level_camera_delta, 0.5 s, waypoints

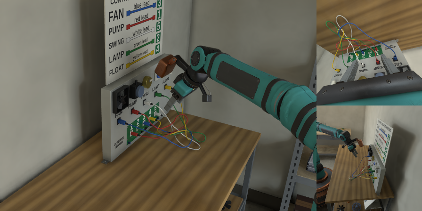R 80 554 1184, -40 85 34, -58 6 -81, 66. Base. Camera 778, 2 43 90, 100 -4 0

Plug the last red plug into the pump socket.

R570462466487520493500 B500500500
